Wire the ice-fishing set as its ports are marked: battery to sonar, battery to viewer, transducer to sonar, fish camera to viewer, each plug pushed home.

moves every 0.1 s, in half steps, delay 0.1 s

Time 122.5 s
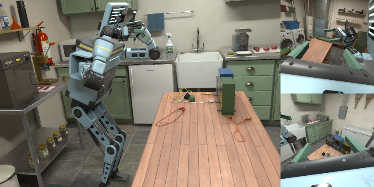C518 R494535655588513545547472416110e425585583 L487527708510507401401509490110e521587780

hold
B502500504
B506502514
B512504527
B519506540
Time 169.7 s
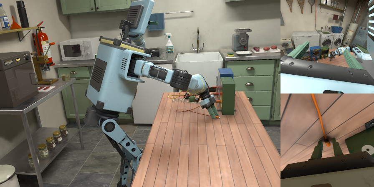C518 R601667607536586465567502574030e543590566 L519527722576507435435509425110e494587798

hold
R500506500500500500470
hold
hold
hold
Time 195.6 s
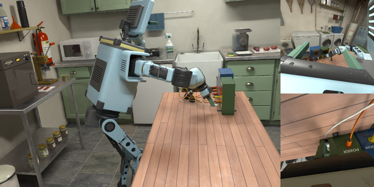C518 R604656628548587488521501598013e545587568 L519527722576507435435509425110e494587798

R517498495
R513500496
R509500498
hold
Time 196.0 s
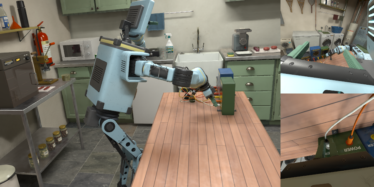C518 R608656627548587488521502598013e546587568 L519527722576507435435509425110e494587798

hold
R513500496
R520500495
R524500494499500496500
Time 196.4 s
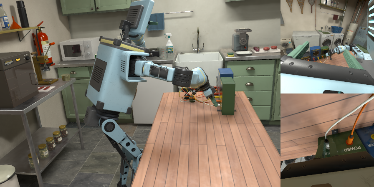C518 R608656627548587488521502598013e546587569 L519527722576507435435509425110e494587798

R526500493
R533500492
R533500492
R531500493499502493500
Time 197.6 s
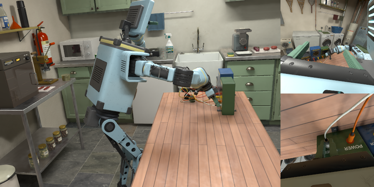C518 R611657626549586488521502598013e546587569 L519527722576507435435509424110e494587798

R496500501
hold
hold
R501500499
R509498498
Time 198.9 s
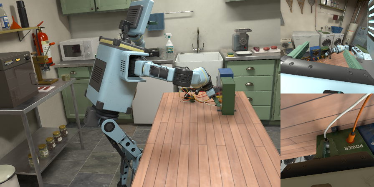C518 R612657626547588488521502598014e547587570 L518527723576507435435509425110e494587798

R517498495
R509498498
R501498499499502493500
R497498500
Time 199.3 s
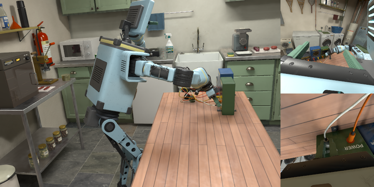C518 R612657626548587488521502598013e547587570 L519527722576507435435509425110e494587798

hold
hold
R497498500500500500516
hold
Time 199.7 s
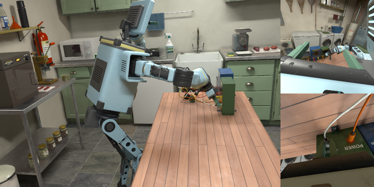C518 R612657626550586487521502598014e546588569 L519527722576507435435509425110e494587798

hold
hold
hold
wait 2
R487480504
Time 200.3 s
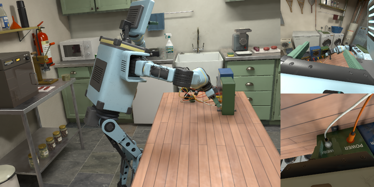C518 R612657626550586487522502598029e546588569 L519527722576507435435509425110e494587798

R473456506500500500503
R459438502
R446432497500500500505
R438434486
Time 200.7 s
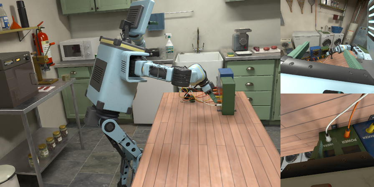C518 R605647626550586487522502598037e544586566 L519527722576507435435509425110e494587798

R432444473500500500507
R427454461
R426458457500500500507
R426462457
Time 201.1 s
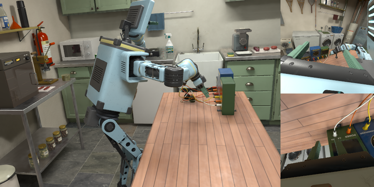C518 R590635620550585488521502598050e533582558 L519527722576507435435509425110e494587798

R433466459499500501504
R453476469e445498475
R479490486e476508489
Re494506497
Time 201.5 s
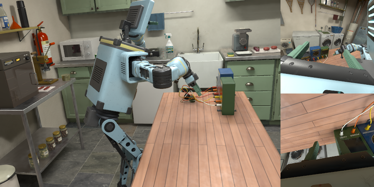C518 R578628612550586487521502598055e517580550 L519527722576507435435509425110e494587798

hold
hold
hold
hold
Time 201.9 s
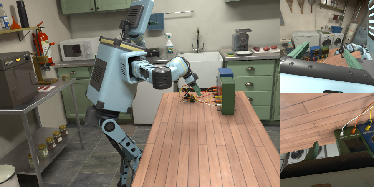C518 R578628612550586487521502598055e517580550 L519527722576507435435509425110e494587798

hold
hold
hold
hold
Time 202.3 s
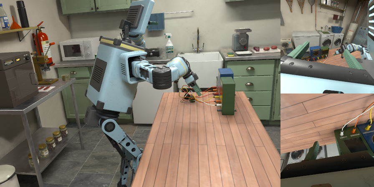C518 R578628612550586487521502598055e517580550 L519527722576507435435509425110e494587798

hold
hold
hold
hold
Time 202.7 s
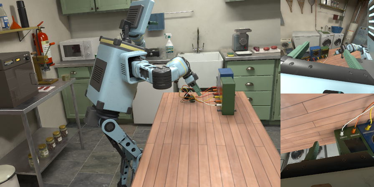C518 R578628612550586487521502598055e517580550 L519527722576507435435509425110e494587798

done
